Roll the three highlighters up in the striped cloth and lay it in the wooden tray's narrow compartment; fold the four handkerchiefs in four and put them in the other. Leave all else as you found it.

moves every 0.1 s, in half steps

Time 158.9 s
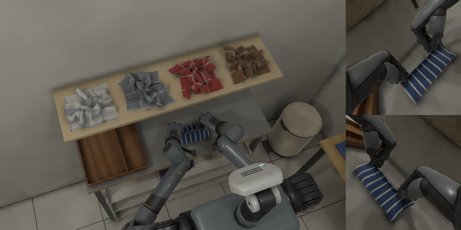C560 R543854438481595523439470574000t515539625i524550625m506551626r487548621e621830340 L512854427500595530499530405000t516459625i524447626m506450626r487452621e472824309

R492502523 L492500523496500501500
R492500523496500499500 L490502522496500501500
R492502523 L492502523
R492502523497500497500 L492502523496500499500
R490502522 L491500525496500501500
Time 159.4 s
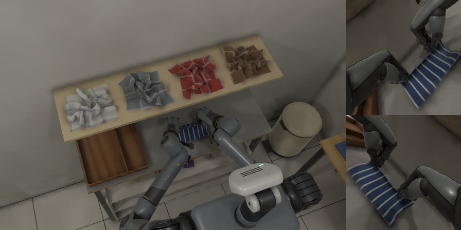C560 R540854445483596521439473574000t515539625i524550625m506551626r487548621e618830347 L510854434501597526498526403000t516459625i524447626m506450626r487452621e472822316

R492502523497500497500 L491502525
R492502523 L490502522497498501500
R492502523499500497500 L490502522496498499500
R492504523497500497500 L492502523496500499500
R492504523 L492504523496500501500
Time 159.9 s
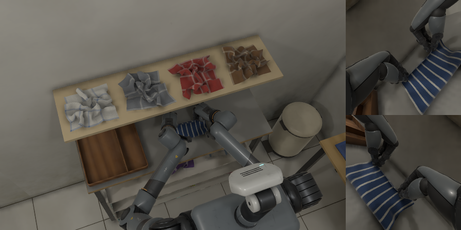C560 R538855451485597518438477575000t515540625i524550625m506551626r487548621e614828354 L507855440500597523499523403000t516459625i524447626m506450626r487452621e472820323

R492504523499500497500 L492504523
R493504521497500497500 L493502521497500501500
R493502519 L494502517
R495502513 L495502513498500499500
R498502506
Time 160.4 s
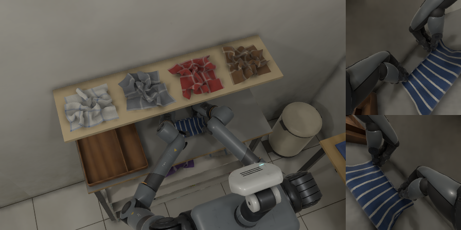C560 R536856456487598516438479576000t515540625i524550625m506551626r487548621e612827360 L506856445500598520499520402000t516459625i524447626m506450626r487452621e473818328

hold
L500500500
hold
hold
R499502504498500499500 L499500504
R497502509 L497502508
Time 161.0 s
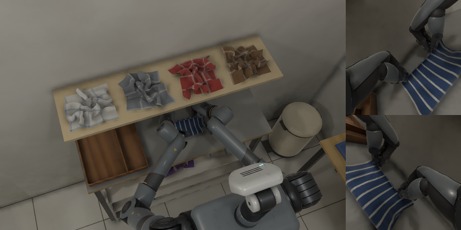C560 R536856456487598516438479576000t515540625i524550625m506551626r487548621e611826360 L506856445500598520499520402000t516459625i524447626m506450626r487452621e473818328

R495502515497500497500 L495504515497500501500
R494504517 L493504519
R493508519497500497500 L493506519496500501500
R493508519497500497500 L491506518e496486522
R493508519495500496500 L491506518496500501500
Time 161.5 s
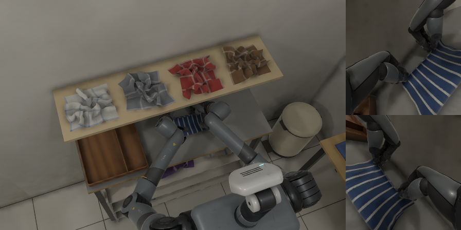C560 R535858461489599513437483576000t515540625i524550625m506551626r487548621e608824365 L504858450500598517499517402000t516459625i524447626m506449626r487452621e473815333

R494510517495500496500 L491508518496500501500
R494510517497500497500 L493510519494500500500
R494512517495500496500 L493510519494500500500
R494512517495500496500 L494512517494500500500t502485495i499510497
R494512517495500496500 L494512517496500501500i499509497
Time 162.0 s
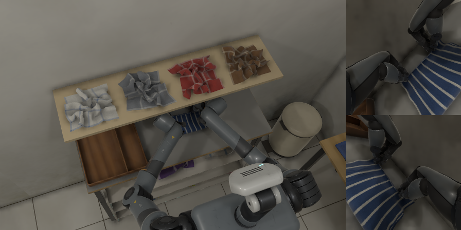C560 R533861465493599508437489577000t515540625i524550625m506551626r487548621e604821371 L502861455500599511499511401000t516459625i524447626m506449626r487452621e475812340

R495510513 L493508513496500501500
R497506508499500497500 L495506507t502484494i499511496
R499504504 L499502504t502486496i499509497
Lt502484495i499510497
Lt502486496i499509497
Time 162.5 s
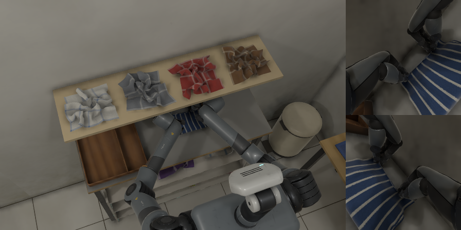C560 R532863468495600507437491577000t515540625i524550625m506551626r487548621e602820374 L501863457500600509499509400000t516459625i524447626m506449626r487452621e477810342

hold
L500500500498500499500
R500500500498500499500t503519493i499491496m500494496r500502500 L499502502t501490497i499507498m500503498r500498500
Rt502510497i500496499m500497498r500503500 L499502502497500501500t501494498i500505498m500502498
R499502504496498499500t502498499i501506500m500505499r499508500 L499502504496500501500t501503498i500497499m500495498r499492500
R498502506497498497500t502503499i500503501m500500499r500503500 L498502506494498500500t501498498i500502499m500500498r500498500
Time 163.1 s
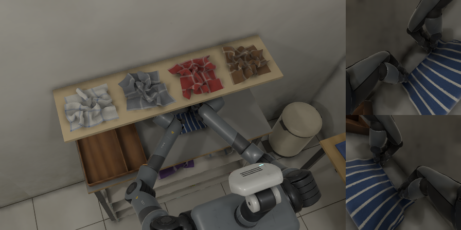C560 R532863468495600505436493577000t515539625i524552625m506552625r487551621e602819375 L501863457500600507499507400000t516460625i524447626m506448625r487449621e477809344

R498502506497500497500t502497499i501507499m500505499r499507500 L497500508t501503498i500495499m500494499r499494500
R497500508497500497500t501499499i500503498m500501499r500502500 L497500508496500501500t501501499i500498499m500498500r500498500
R497500509497500497500t501493499i501510498m500507500r499507500 L497502509494500500500t501507499i501492498m500493500r499492500
R493502513495500496500t500497500i500502500m500502500r500502500 L497500514494500500500t500504500i500497499m500497500r500496500
R493502514495500496500t499493501i500505501m500507501r499507500 L495500515496500501500t500508500i501493500m500492500r499492500
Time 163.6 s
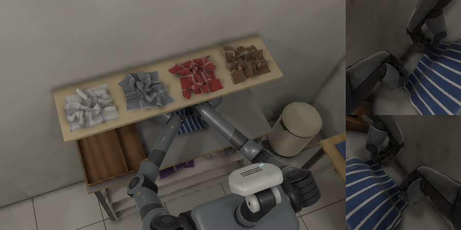C560 R531864470499600501436498577008t518535623i525561624m506558624r486559621e599816378 L501864460500600501499501400007t517465623i525441623m506442624r486441621e479806348

R494500517t499496500m500504500e494480523 L492498516496500501500t499504501i500496501m500496500r500496500
R496494511t499492500i501507500m500508500r499508500 L496494511500500500500t500507501i501493501m500492500r499492500
R501486504501500503500t500498500i500501500m500501500r500501500 L501486504t500503500i500497500m500497500r500497500
R501482498503500503500t500495500i500505500m500505500r500504500 L499484497504500499500t500505500i500496500m500496500r500496500
R501480498505500504500t500498500i500502500m500502500r500502500 L499480497506500500500t500502500i500498500
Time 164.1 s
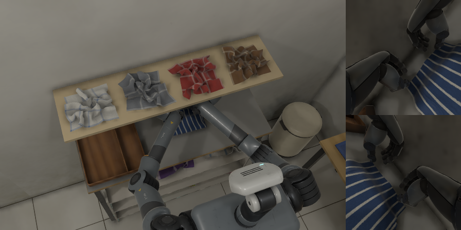C560 R531861473498600501436498577019t517529624i525565625m506564625r486565621e599814381 L500861462500600501499501400021t517472623i525434624m506434624r486434621e480804350

R501484498t500497500i500503500m500504500r500504500 L501484498506500500500t500503500i500498500m500498500r500498500
R500488500503500503500t500498500r500502500 L500488500
Ri500501500 Lt500501500r500499500
hold
hold
